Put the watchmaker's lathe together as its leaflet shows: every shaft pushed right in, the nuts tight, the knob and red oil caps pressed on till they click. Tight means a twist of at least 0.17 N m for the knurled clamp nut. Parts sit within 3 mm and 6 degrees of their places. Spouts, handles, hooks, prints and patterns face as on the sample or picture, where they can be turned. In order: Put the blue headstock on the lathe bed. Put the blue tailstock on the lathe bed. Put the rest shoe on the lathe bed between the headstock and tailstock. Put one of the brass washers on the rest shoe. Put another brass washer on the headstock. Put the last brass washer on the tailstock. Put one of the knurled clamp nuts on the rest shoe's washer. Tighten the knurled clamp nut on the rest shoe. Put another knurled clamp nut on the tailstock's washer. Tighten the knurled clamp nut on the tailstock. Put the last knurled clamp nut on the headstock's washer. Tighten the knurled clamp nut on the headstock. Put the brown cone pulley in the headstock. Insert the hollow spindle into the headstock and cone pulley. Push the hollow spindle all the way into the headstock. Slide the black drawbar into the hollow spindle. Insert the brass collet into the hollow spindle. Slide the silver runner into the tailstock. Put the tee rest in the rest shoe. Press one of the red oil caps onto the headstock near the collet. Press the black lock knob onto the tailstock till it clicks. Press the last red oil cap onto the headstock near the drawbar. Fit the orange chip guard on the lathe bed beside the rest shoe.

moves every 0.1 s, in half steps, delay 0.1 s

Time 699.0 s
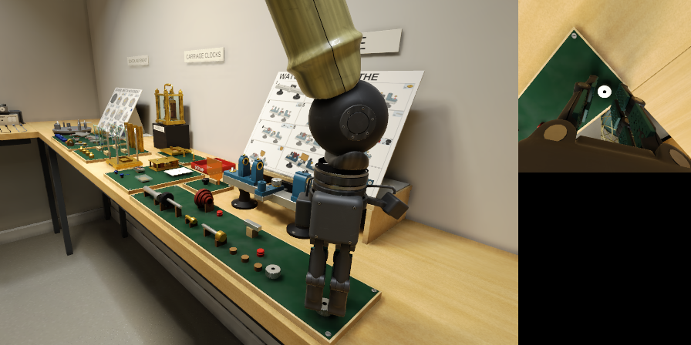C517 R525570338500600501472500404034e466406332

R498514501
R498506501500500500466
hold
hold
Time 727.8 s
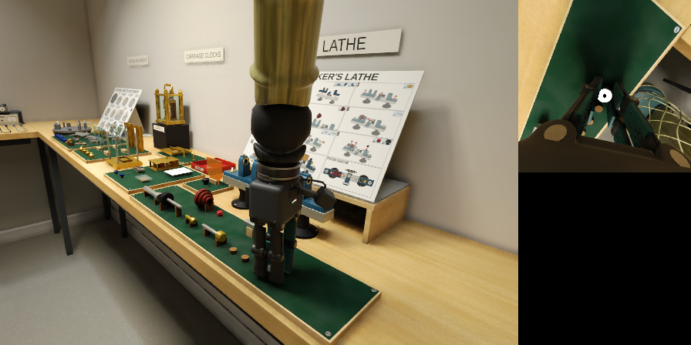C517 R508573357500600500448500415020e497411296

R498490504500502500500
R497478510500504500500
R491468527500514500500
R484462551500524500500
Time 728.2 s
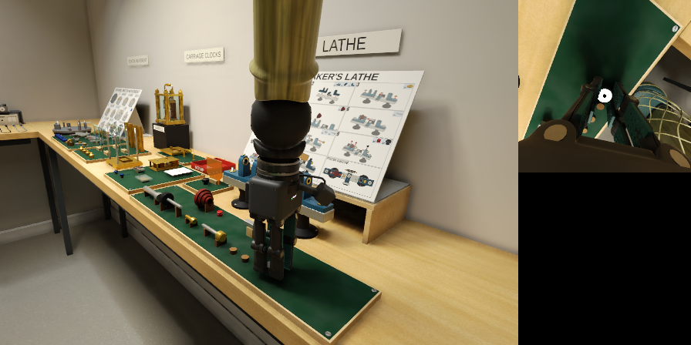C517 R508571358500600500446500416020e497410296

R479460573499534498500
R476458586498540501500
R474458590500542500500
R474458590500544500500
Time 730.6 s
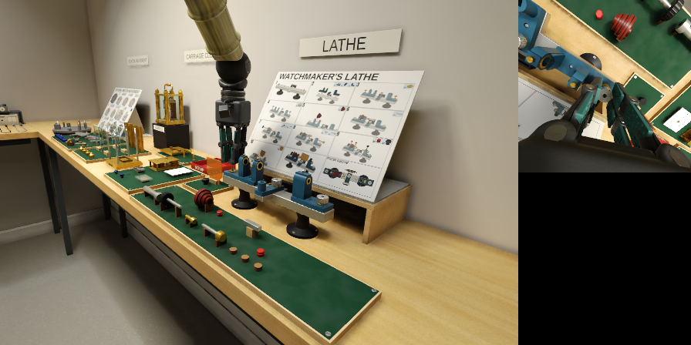C517 R483551448499600499413500549020e450422357

hold
hold
hold
hold
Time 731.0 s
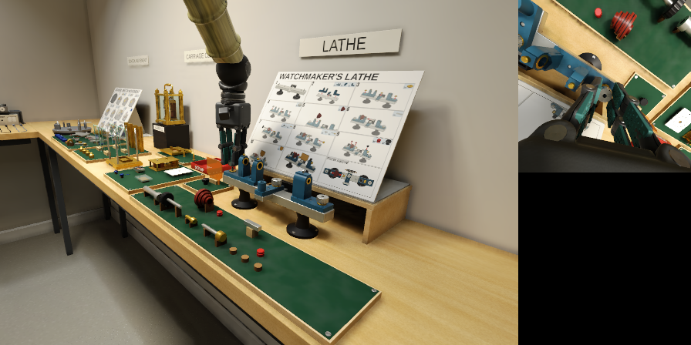C517 R483551448499600499413500550020e450423358

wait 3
R499502498
R499504498
R500506500
R500508500
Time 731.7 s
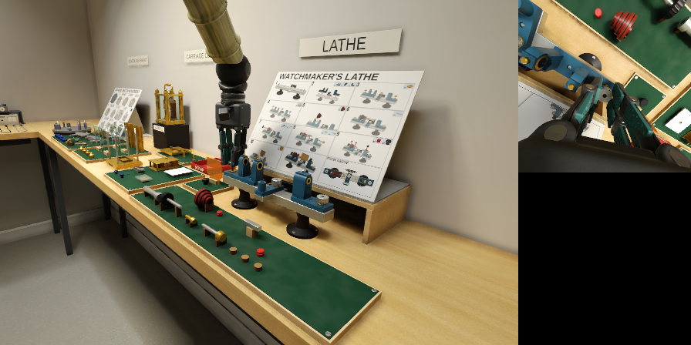C517 R483552448499600499413499550020e450423358

R500508500
R500506500
R500506500
R500506500
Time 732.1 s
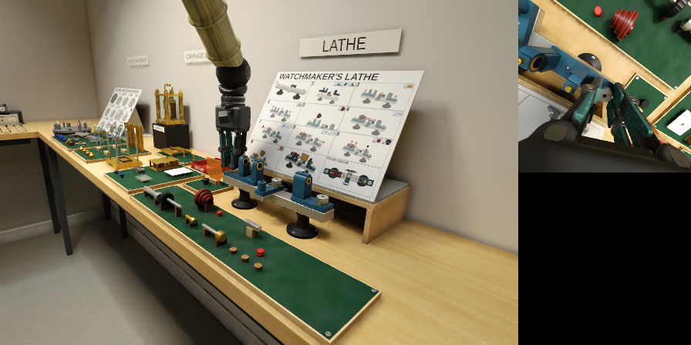C517 R483554448499600499413500550020e450424358

R500508500
hold
hold
R502504499500516500500
R502502499500532500500e490500503
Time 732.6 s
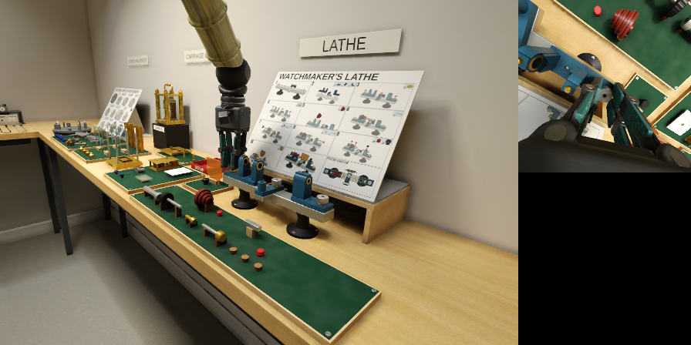C517 R483554448499600499413499550020e450424358

R500502500500538500500e503500498
R500502500500536500510
R502502499500524500508e500500500
hold
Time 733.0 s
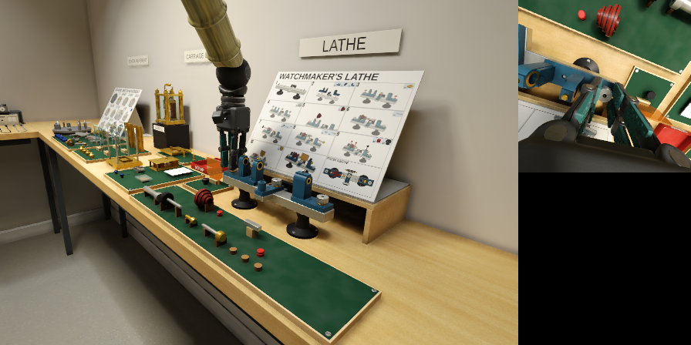C517 R483554448499600499429499570021e449424359

hold
R496498498
R478498489
R465498479e494476487
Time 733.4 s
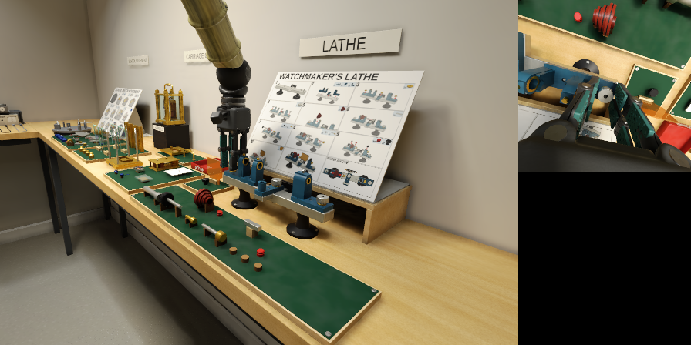C517 R483554448499600499431500573028e449424359

R481498477e511480481
R505498483e522492483
R525500506e526510494
R534502524500500500500
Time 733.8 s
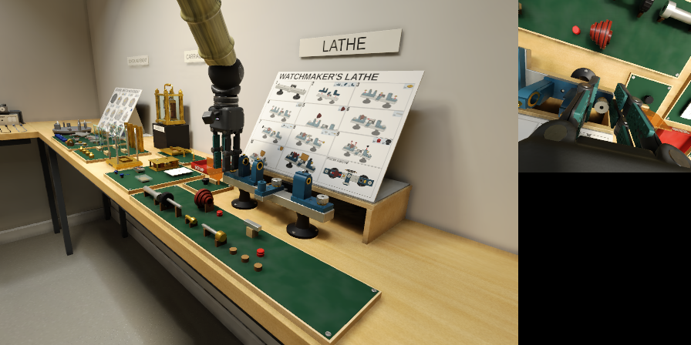C517 R479554444499600500431500573029e451420355

R541502532
R538502531
R518500526
R497500515
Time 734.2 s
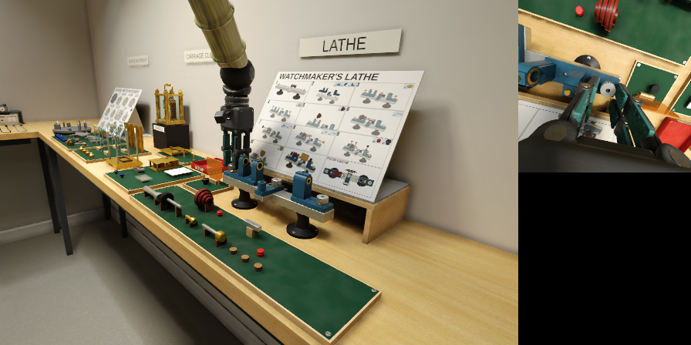C517 R486554450498600500431499572029e455427358

R476500496
R466498476
R461498467
R463498466
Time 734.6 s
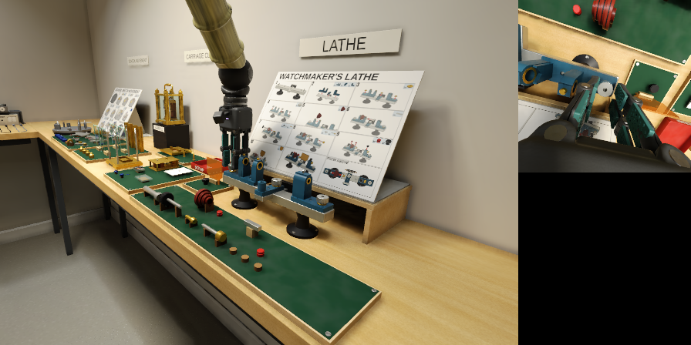C517 R484554450499600500431500573029e453425358

R482500474
R505500483
R525500503
R534500524
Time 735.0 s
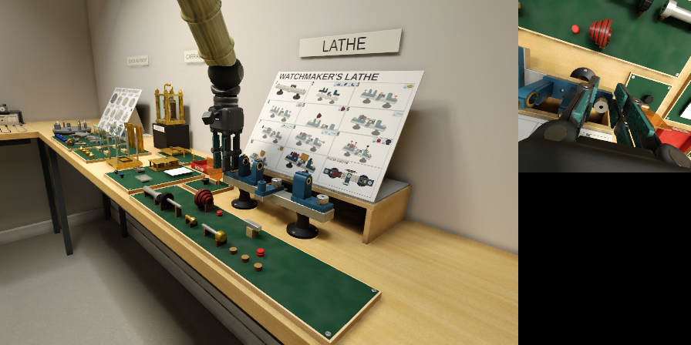C517 R480554444499600500431500573029e451420355

R541500532
R538500531
R518500526
R497500515
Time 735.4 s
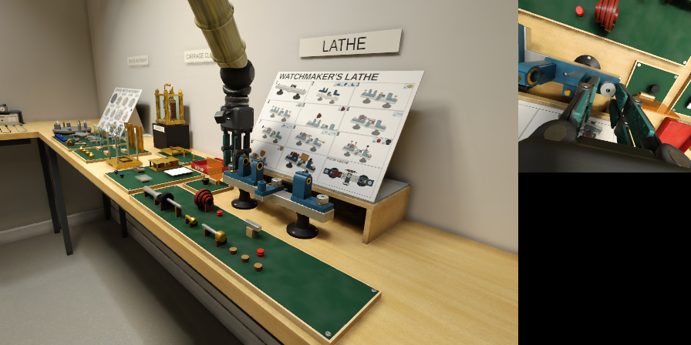C517 R486554450498600500431499572029e455427358

R476500496
R466498476
R461498467
R464498468
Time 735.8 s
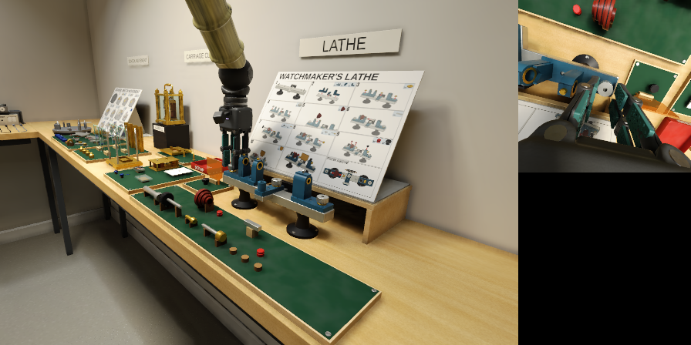C517 R484554450499600500431500573028e452425358

R483500473
R505500483
R525500503
R534500524
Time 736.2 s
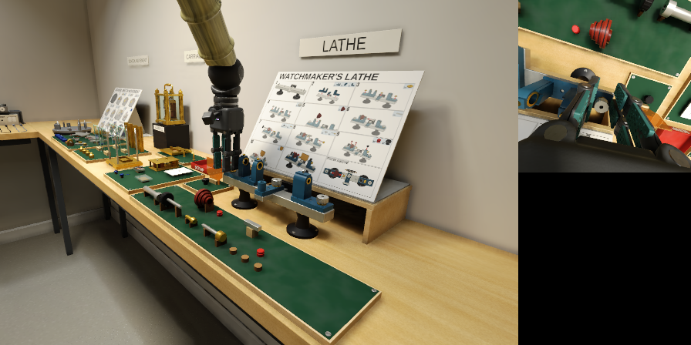C517 R480554444499600500431500573028e450420356

R542500533
R538500531
R518500526
R495500517
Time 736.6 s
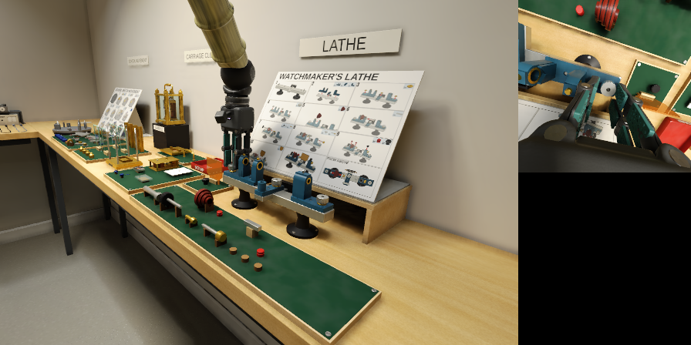C517 R486554451498600500431499573029e454427358

R476500496
R466500476
R461498467e486468483
R463498466
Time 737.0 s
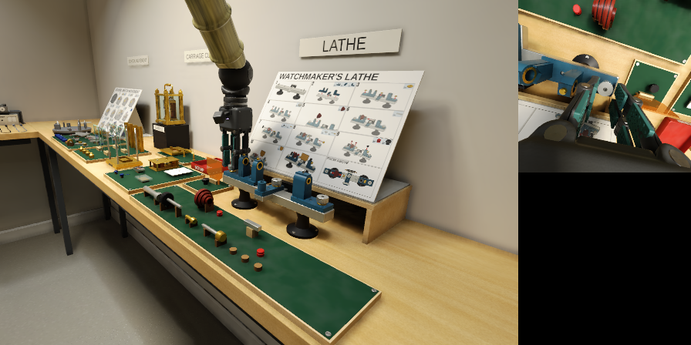C517 R484554450499600500431500573029e452425358

R482500471
R505500483
R524500504
R534500524
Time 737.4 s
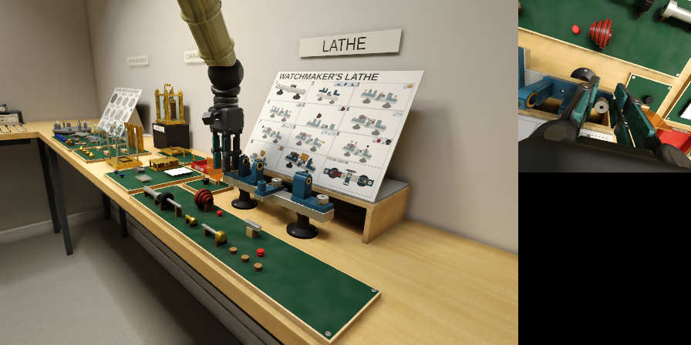C517 R480554444499600500431500573029e451421355

R542500533
R538500531
R518500526
R497500515
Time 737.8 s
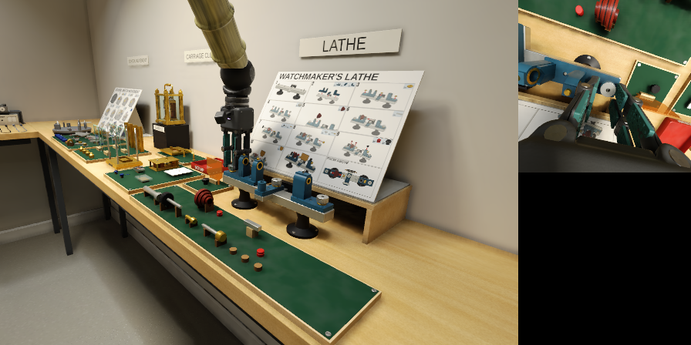C517 R486554450498600500431499572029e455427358

R476500496
R466498476
R461498467
R463498466
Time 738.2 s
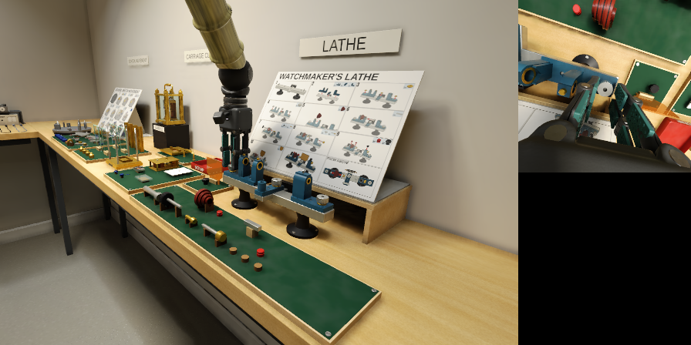C517 R484554450499600500431500573029e452425358

R483498473
R505498483
R524500504
R534502524
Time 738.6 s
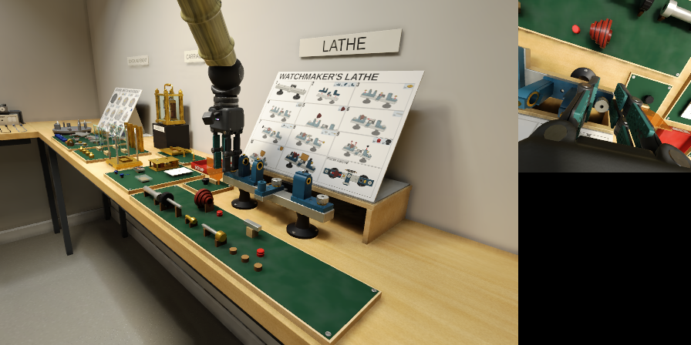C517 R480554444499600500431500573029e451421355

R541502532
R538502531
R518500526
R498500517
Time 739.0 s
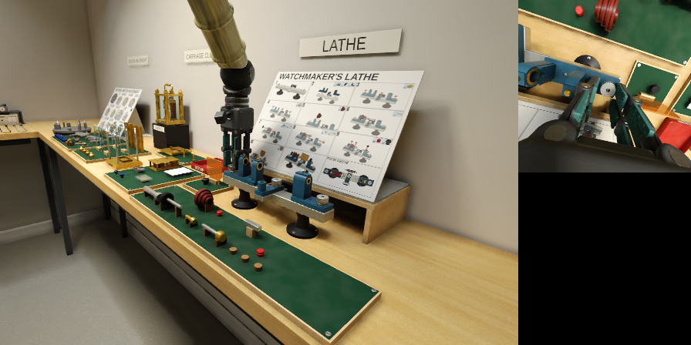C517 R486554450498600500431499572029e454427358

R476500496
R466498476
R460498466
R463498466
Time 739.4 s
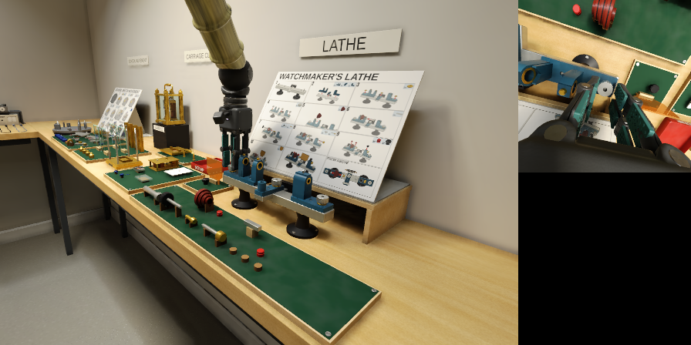C517 R484554450499600500431500573029e452425358

R483500473
R508500484
R527498504
R532500521
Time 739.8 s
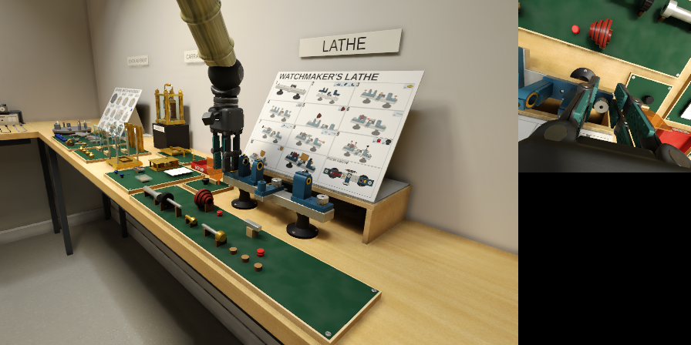C517 R480554444499600500431499573029e450421356

R525500516
hold
R504498499
R503498498
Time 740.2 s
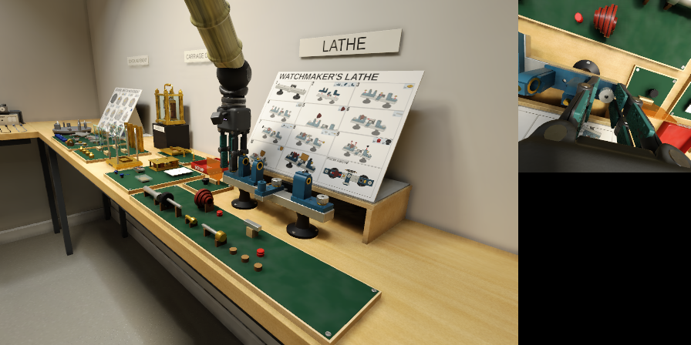C517 R484554448499600500431499572029e453424357

R507498499
R520500512e514514504
R530500525e517526509
R520500525e507524512
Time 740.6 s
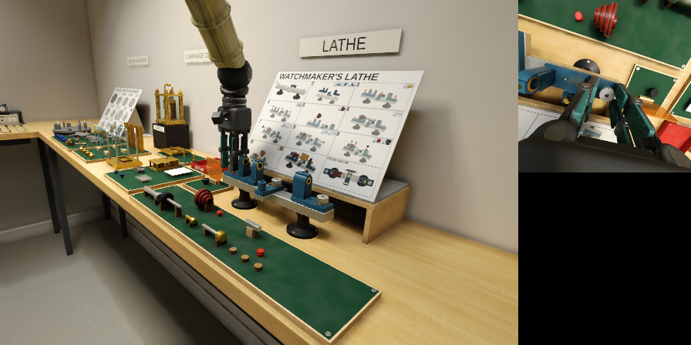C517 R484554449499600500431499572029e454425357

R498500517
R476498496
R464498475
R461498467
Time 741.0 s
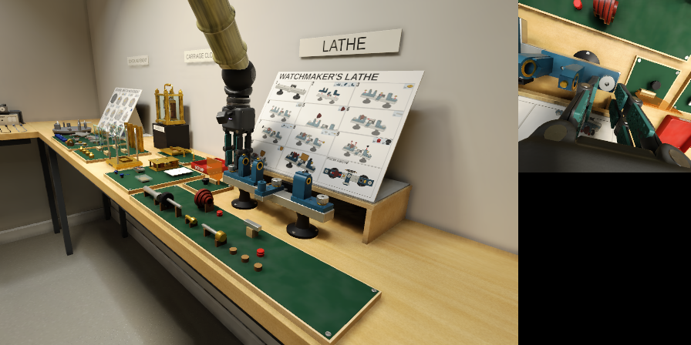C517 R486554451499600500431500573029e454427358

R464498468
R482500474
R505500483
R525500503
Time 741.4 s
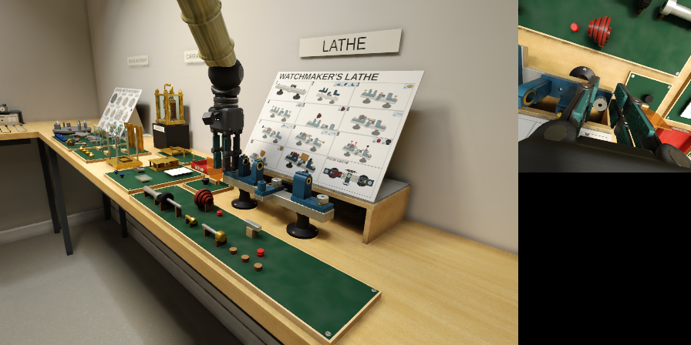C517 R479554445500600500431500573028e450421356

R536500522
R541500532
R538500531
R518500526
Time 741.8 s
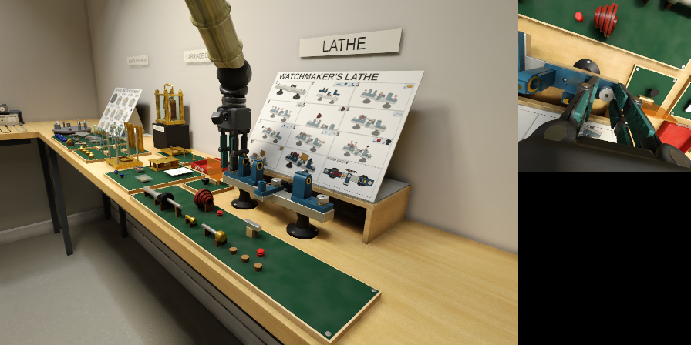C517 R485554449499600500431499572029e454425357

R495500517
R476500496
R466498476
R461498467
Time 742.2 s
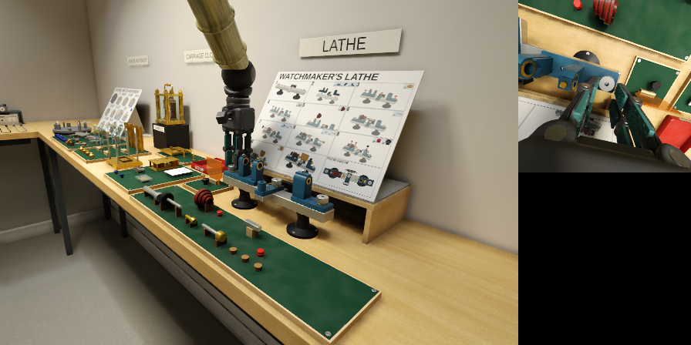C517 R486555451499600500431500573029e453427359

R463498466
R482500471
R503500482
R524498504
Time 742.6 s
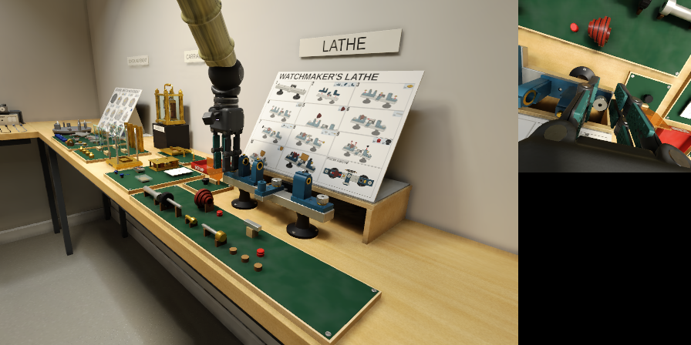C517 R479554445499600500431500573028e450421356

R533500522
R528500519
hold
hold
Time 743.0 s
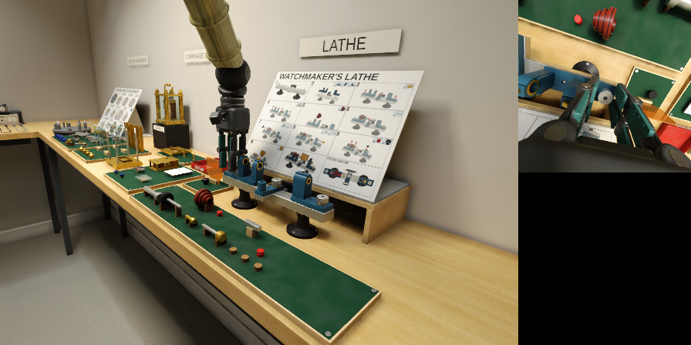C517 R483554447498600500431499572029e453424357

hold
R500502500
R497504505499500498471
hold
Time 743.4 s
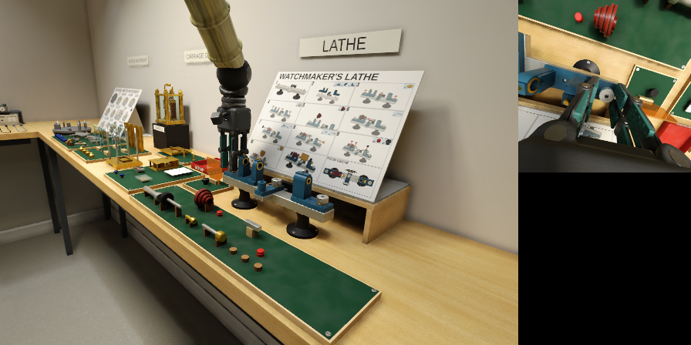C517 R484554448499600500431499573028e453424357

hold
hold
R502500499500504500500
R502500499500516500500
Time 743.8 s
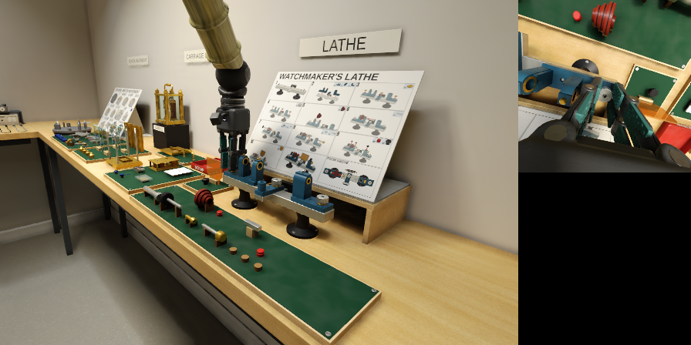C517 R483555448499600500431500572020e452425358

R502500499500530500500
R502500499500528500500
R500500500500490500500
hold
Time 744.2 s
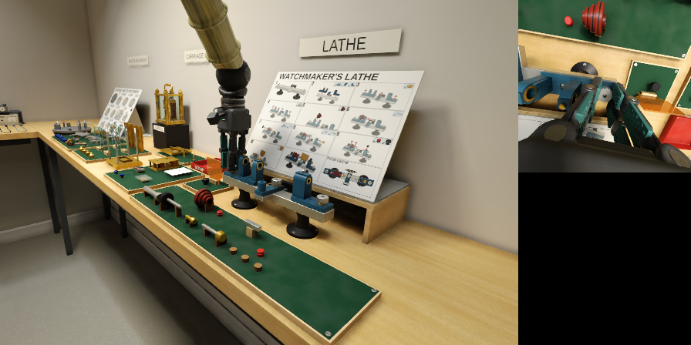C517 R483555448499600500443499582020e450424359

R500500500500492500500
hold
hold
R500500500500508500500
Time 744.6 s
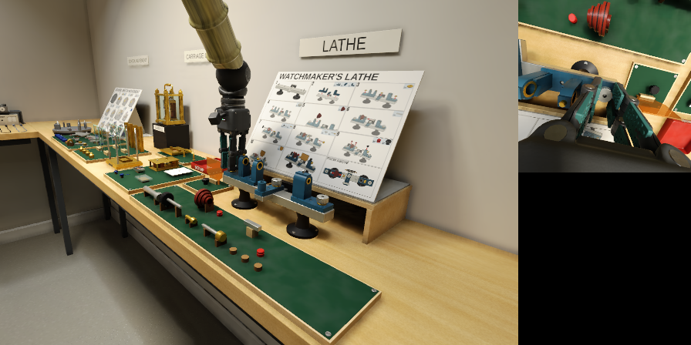C517 R483555448499600500436499577020e451425358

R500500500500516500510
R500500500500514500500
hold
hold
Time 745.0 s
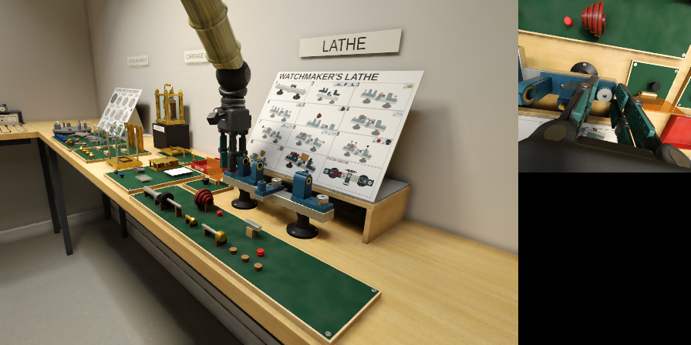C517 R483555448499600500442499582030e450425359

R500496500
R500488500
R499476498
R499454498500502500500
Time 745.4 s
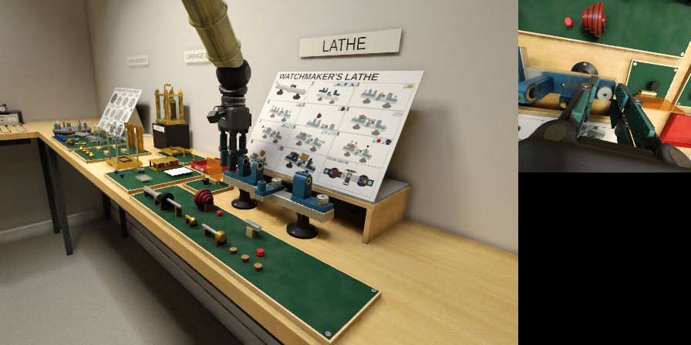C517 R483553448499600500442499582030e450424358

R498438497500504500500
R497440493500510500500
R494450487500518500532
R491474479500528500500e483472485
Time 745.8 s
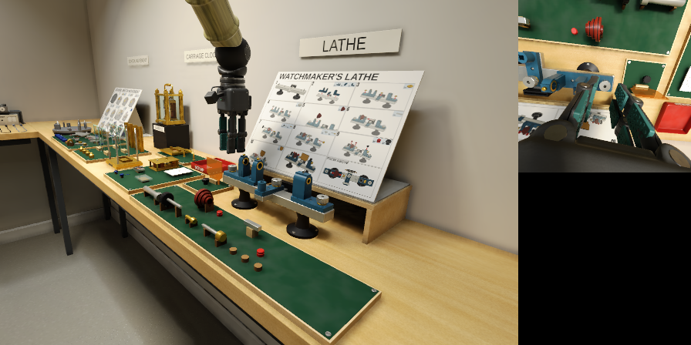C517 R483541447499600500447499585030e447417355

R486496473500540500500e494480487
R483516465498552501500e490484490
R482528461498558501500e492488493
R480534459499560498500e498490491
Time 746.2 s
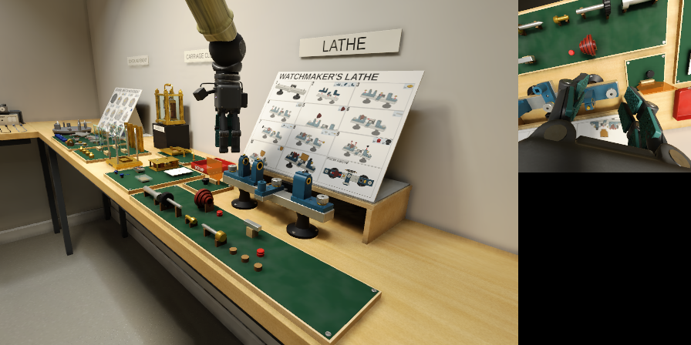C517 R479541441499600500479500598062e444412351

R480536459499562498500e495490494
R482538458500562500500e492492496
R480538459500562500500e493494498
R479538458500562500500e498496497
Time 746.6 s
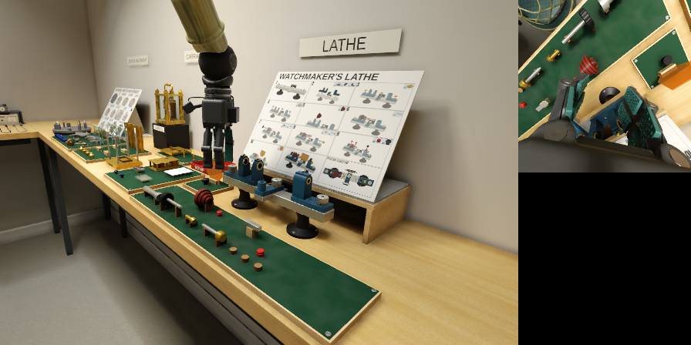C517 R475550431499600500526500597062e443410350

R480536459500560500500e490496500
R484532467500550500500e496498501
R487524474500540500500e498500501
R491518482500528500500
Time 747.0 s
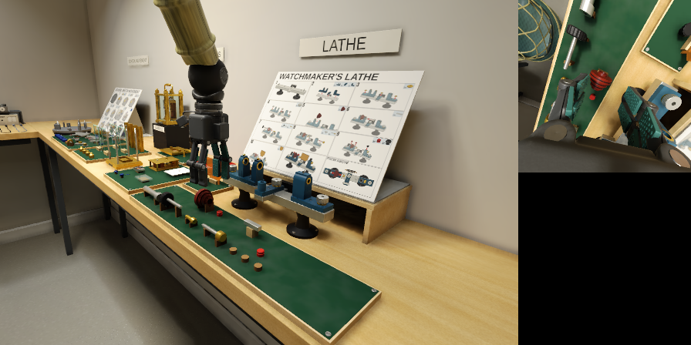C517 R471557423500600500563500578062e441409350

R494510487500518500500
R495504494500510500500
R498502497500504500500
R499502498
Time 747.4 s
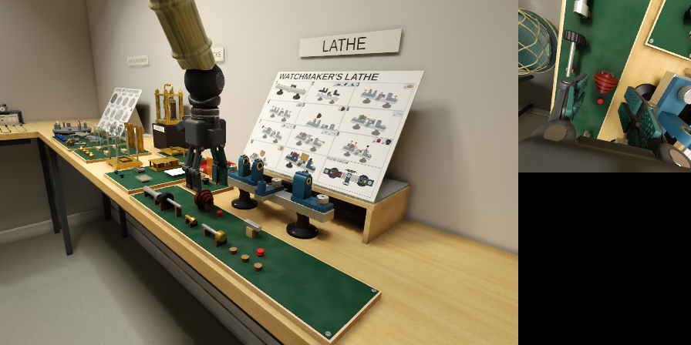C517 R470559421500600500572500569062e439409351

hold
hold
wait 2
R498508501
R496518501
